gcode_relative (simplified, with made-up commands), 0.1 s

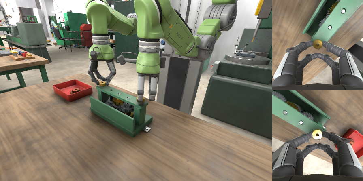R 491 -115 962, 0 0 -100, 56 -83 0, 22, tips 18 -19 146, 18 19 146, -18 6 142, -18 -5 142. L 500 105 963, 0 0 -100, -82 -58 0, 22, tips 19 19 146, 18 -19 147, -18 -5 142, -18 6 142. Base. Camera 832 311 1176, -72 -54 -44, -61 79 3

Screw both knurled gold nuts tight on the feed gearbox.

T1 G91 G1 X-0.5 Y3.7 Z0.1 A-0.2 B-0.2 C-11.6 S7.3
T2 G91 G1 X3.3 Y1.2 Z-0.1 A0.0 B0.1 C-11.9 S6.7
